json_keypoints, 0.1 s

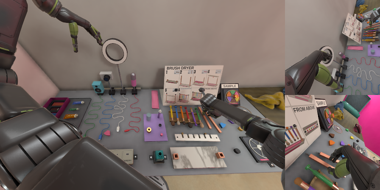R 644 -177 47, 9 6 -99, 52 -85 -1, 21, tips 15 29 124, 23 65 125, 6 65 125, -10 40 66, -21 39 60. L 378 487 474, 0 0 -100, -96 29 -1, 96, tips 15 12 123, 21 -106 124, 4 -106 125, -13 -107 122, -28 -104 102. Base. Head 29 46. Camera 93 42 638, 60 34 -73, 49 -87 0
{"right": {"points": [633.8, -184.6, 166.3, 633.5, -160.0, 47.1, 654.8, -195.0, 46.9], "thumb": [14.5, 28.9, 124.2], "index": [23.4, 64.9, 124.8], "middle": [6.0, 64.8, 125.0], "ring": [-10.0, 40.1, 66.3], "little": [-21.3, 39.2, 59.6]}, "left": {"points": [377.6, 487.2, 594.1, 322.7, 503.7, 473.8, 433.6, 469.8, 474.4], "thumb": [15.0, 12.0, 123.1], "index": [21.1, -105.6, 124.2], "middle": [4.0, -106.2, 125.3], "ring": [-12.6, -106.9, 121.5], "little": [-28.2, -104.4, 102.2]}, "base": [0.0, 0.0, 0.000], "head": [0.513, 0.809]}

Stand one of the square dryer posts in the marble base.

{"right": {"points": [634.0, -184.1, 163.6, 633.6, -159.5, 44.4, 654.9, -194.6, 44.2], "thumb": [14.7, 28.9, 124.2], "index": [23.2, 64.2, 124.6], "middle": [6.0, 64.9, 125.0], "ring": [-10.0, 40.2, 66.5], "little": [-20.6, 39.3, 60.0]}, "left": {"points": [377.8, 487.4, 593.9, 322.9, 503.9, 473.6, 433.8, 470.1, 474.2]}}
